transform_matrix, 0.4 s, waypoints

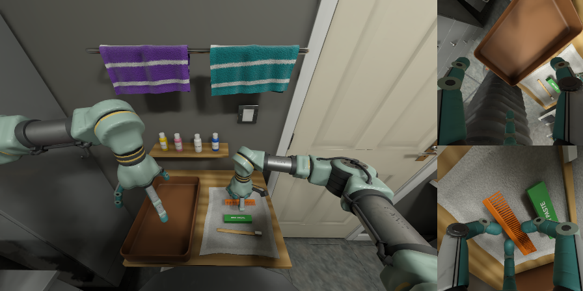R 493 -89 37, 1 0 -100, -47 88 0, 31, tips 0 -24 131, 25 14 132, -17 8 132. L 374 199 230, 0 -1 -100, 96 -27 0, 142, tips 0 82 147, 71 -41 147, -71 -41 147. Base. Head 0 35. Camera 115 1 598, 82 0 -58, 0 -100 0
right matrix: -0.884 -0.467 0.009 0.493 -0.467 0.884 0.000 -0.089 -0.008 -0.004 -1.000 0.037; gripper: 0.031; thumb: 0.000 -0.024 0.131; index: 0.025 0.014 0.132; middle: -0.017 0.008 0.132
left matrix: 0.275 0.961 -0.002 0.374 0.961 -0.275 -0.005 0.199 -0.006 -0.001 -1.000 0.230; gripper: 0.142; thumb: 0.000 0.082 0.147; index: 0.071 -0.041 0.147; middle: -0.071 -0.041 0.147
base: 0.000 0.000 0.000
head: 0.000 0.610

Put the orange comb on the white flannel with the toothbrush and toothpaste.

right matrix: -0.881 -0.474 -0.001 0.444 -0.474 0.881 0.004 -0.076 -0.001 0.004 -1.000 0.033; gripper: 0.017; thumb: 0.000 -0.023 0.131; index: 0.020 0.011 0.130; middle: -0.013 0.008 0.130
left matrix: 0.275 0.961 -0.003 0.374 0.961 -0.275 -0.005 0.199 -0.006 -0.001 -1.000 0.230
head: -0.002 0.610
